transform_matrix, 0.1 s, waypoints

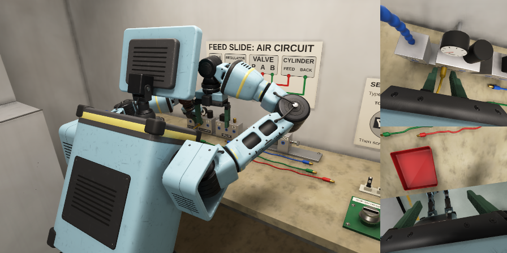R 340 -136 265, 0 0 -100, 0 -100 0, 110. L 687 152 84, 49 -4 -87, -8 -100 0, 30. Base. Camera -453 -587 647, 75 53 -40, 55 -83 -7
right matrix: 1.000 0.000 -0.001 0.340 0.000 -1.000 0.000 -0.136 -0.001 0.000 -1.000 0.265; gripper: 0.110
left matrix: 0.866 -0.082 0.494 0.687 -0.072 -0.997 -0.040 0.152 0.496 -0.001 -0.869 0.084; gripper: 0.030
base: 0.000 0.000 0.000

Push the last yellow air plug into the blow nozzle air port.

right matrix: 1.000 0.000 0.000 0.339 0.000 -1.000 0.000 -0.136 0.000 0.000 -1.000 0.265
left matrix: 0.864 -0.087 0.495 0.665 -0.076 -0.996 -0.043 0.153 0.497 -0.001 -0.868 0.128; gripper: 0.031
